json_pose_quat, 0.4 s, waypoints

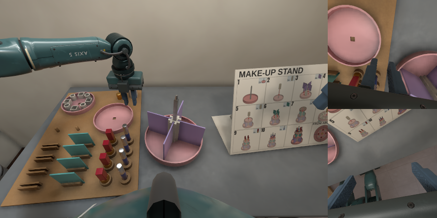R 302 -351 319, -1 -1 -100, -16 -99 1, 110. L 528 128 124, -1 0 -100, -5 -100 0, 21. Base. Camera 111 0 499, 71 0 -70, 0 -100 0
{"right": {"position": [0.302, -0.351, 0.319], "rotation": [0.005, 0.997, -0.078, -0.004], "gripper": 0.110}, "left": {"position": [0.528, 0.128, 0.124], "rotation": [0.000, 1.000, -0.025, -0.004], "gripper": 0.021}, "base": [0.000, 0.000, 0.000]}

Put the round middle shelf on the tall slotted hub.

{"left": {"position": [0.538, 0.138, 0.060], "rotation": [0.001, 1.000, -0.014, 0.001]}}
